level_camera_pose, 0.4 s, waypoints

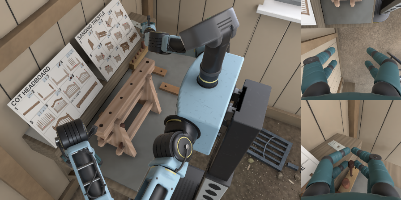R -20 1019 1365, -7 37 93, 100 0 7, 1, tips 19 -8 131, 19 9 131, -19 14 130, -19 -13 129. L -224 807 345, -9 99 5, 89 10 -45, 72, tips 19 44 131, 19 -44 131, -19 -44 131, -19 44 131. Base. Camera 1201, 0 80 60, 100 0 0
R495755591493537593600500507001t500500500i500500500m500500500r500500500 L444702336491599505589510455072t500500500i500500500m500500500r500500500 B500500500

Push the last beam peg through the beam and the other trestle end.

R507737593504535594600490499001m500483493r500516492 L444702336490599505589511456073i500499500r500501500
